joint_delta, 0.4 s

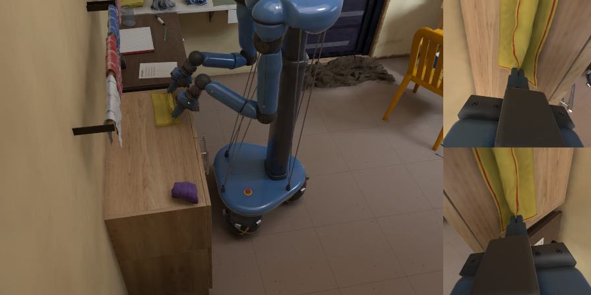R joints -21 -14 126 -13 -76 -71, 461 -125 844, 62 0 -78, 78 1 62, 2. L joints -31 -10 123 -19 -79 -61, 456 71 845, 62 0 -78, -78 0 -62, 3. Torso joints 630. Base. Camera 507 1588 2124, -13 -70 -71, -98 17 1

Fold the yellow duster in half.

R487468487483556526499 L483470487480545532502 B500500500
